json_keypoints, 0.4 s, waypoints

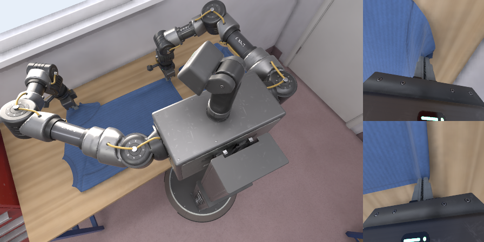R 524 -10 53, 6 0 -100, 99 10 6, 3. L 544 495 92, 1 0 -100, 100 10 1, 3. Base. Camera -152 202 1021, 38 -16 -91, -43 -90 -2
{"right": {"points": [516.4, -10.5, 172.5, 512.7, -11.1, 52.0, 535.3, -8.8, 53.5]}, "left": {"points": [542.6, 494.9, 211.6, 555.6, 496.4, 91.8, 533.2, 494.3, 91.4]}, "base": [0.0, 0.0, 0.000]}

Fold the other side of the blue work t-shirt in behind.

{"right": {"points": [512.7, -10.5, 176.0, 508.8, -11.3, 55.5, 531.3, -9.0, 56.9]}, "left": {"points": [536.6, 495.5, 220.2, 548.9, 496.4, 100.2, 525.8, 494.0, 100.1]}, "base": [0.3, 0.0, 0.000]}
